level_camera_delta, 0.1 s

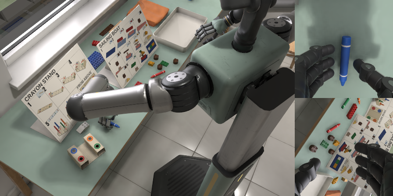R 327 1073 1228, -75 64 -14, -59 -76 -28, 56, tips 0 -48 145, 23 26 146, 0 26 147, -23 27 147. L -149 1312 846, -1 100 1, 49 0 87, 30, tips 0 24 145, 23 -23 147, 0 -23 147, -23 -23 147. Base. Camera 1336, 3 79 61, 100 -3 0

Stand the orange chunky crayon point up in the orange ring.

R500500500500500500499i500500499m500500500r500500500 L501475503500500500501t500500500i500500500m500500500r500500500 B500500500
